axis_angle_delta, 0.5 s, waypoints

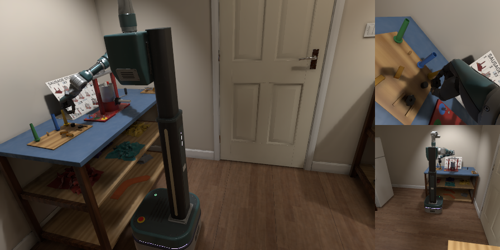R 591 -51 878, 10 -12 -99, 98 17 8, 12, tips 15 28 124, 15 66 125, 7 45 63, -10 42 56, -22 42 51. Base. Camera -514 967 1349, 29 -86 -43, -96 -29 -7

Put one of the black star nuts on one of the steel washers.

position: -3.0 -3.9 4.9; rotation: -0.19 0.08 0.98 35.4; gripper: 0.0; thumb: 0.1 1.6 -0.5; index: 0.3 -1.6 -0.5; middle: 0.0 0.0 0.0; ring: 0.0 0.0 0.0; little: 0.1 -0.1 0.0
base: 0.0 0.0 0.0
